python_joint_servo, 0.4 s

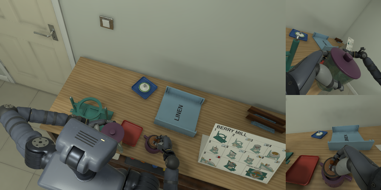R joints -23 28 7 129 45 -53 38, 413 -216 88, 17 65 -74, 97 -25 1, 2, tips 15 36 124, 15 61 125, 7 45 63, -10 43 56, -22 42 51. L joints 55 63 -98 124 6 11 122, 329 32 168, -42 -86 -31, -90 44 -2, 96, tips 15 10 123, 21 -110 121, 4 -109 123, -13 -106 122, -28 -104 102. Torso joints 785. Base. Camera -96 -194 1399, 51 9 -85, 31 -95 8
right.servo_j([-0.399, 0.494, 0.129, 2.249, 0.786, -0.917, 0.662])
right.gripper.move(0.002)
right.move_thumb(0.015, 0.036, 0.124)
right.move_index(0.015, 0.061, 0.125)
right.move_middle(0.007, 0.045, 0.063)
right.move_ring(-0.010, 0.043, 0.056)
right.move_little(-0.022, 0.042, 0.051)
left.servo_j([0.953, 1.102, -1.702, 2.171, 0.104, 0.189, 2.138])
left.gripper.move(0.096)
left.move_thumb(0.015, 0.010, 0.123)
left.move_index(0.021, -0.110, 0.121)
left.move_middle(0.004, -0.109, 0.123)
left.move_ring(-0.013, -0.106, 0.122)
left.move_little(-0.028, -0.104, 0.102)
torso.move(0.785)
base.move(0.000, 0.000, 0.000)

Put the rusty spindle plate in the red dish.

right.servo_j([-0.382, 0.506, 0.145, 2.291, 0.786, -0.965, 0.702])
right.gripper.move(0.000)
right.move_thumb(0.016, 0.047, 0.121)
right.move_index(0.017, 0.050, 0.122)
left.servo_j([0.951, 1.103, -1.701, 2.171, 0.105, 0.191, 2.137])
left.gripper.move(0.090)
left.move_thumb(0.016, -0.040, 0.120)
left.move_index(0.020, -0.064, 0.125)
left.move_middle(0.005, -0.090, 0.125)
left.move_ring(-0.012, -0.094, 0.125)
left.move_little(-0.028, -0.104, 0.103)
